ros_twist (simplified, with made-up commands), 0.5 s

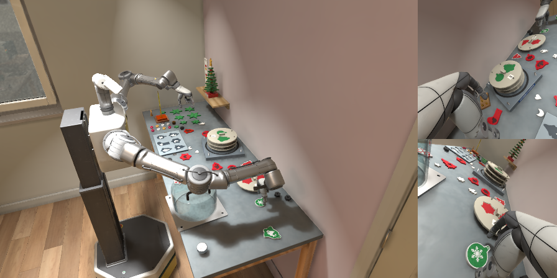R 720 -445 849, 0 0 -100, 23 97 0, 44, tips 12 9 134, 16 92 136, 7 47 80, -11 44 71. L 545 319 1083, 0 0 -100, -90 43 0, 43, tips 12 -10 134, 16 -91 135, 7 -47 80, -11 -44 71. Base. Camera 144 -1330 1845, 27 81 -52, 94 -34 -3

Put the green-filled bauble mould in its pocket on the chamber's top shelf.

right_twist: {linear: {x: -0.001, y: 0.000, z: -0.060}, angular: {x: 0.01, y: -0.01, z: -0.08}}
right_gripper: {position: 0.039}
right_thumb: {thumb_x: -0.001, thumb_y: 0.007, thumb_z: 0.000}
right_index: {index_x: 0.000, index_y: -0.010, index_z: 0.000}
right_middle: {middle_x: 0.000, middle_y: 0.000, middle_z: 0.000}
right_ring: {ring_x: 0.000, ring_y: 0.000, ring_z: 0.000}
left_twist: {linear: {x: 0.000, y: -0.001, z: 0.000}, angular: {x: 0.00, y: 0.00, z: 0.00}}
left_gripper: {position: 0.043}
left_thumb: {thumb_x: 0.000, thumb_y: 0.000, thumb_z: 0.000}
left_index: {index_x: 0.000, index_y: 0.000, index_z: 0.000}
left_middle: {middle_x: 0.000, middle_y: 0.000, middle_z: 0.000}
left_ring: {ring_x: 0.000, ring_y: 0.000, ring_z: 0.000}
cmd_vel: {linear: {x: 0.000, y: 0.000}, angular: {z: 0.000}}
